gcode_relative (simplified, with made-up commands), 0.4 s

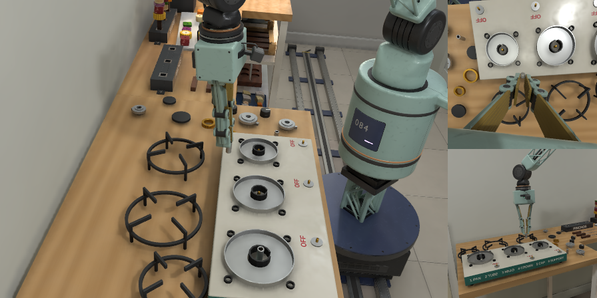R 809 26 138, -6 8 -99, 81 58 0, 11. Base. Camera 1406 683 743, -54 -60 -59, -77 63 7

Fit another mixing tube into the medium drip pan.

G91 G1 X7.0 Y88.9 Z-0.2 A0.1 B0.5 C-20.8 S7.0
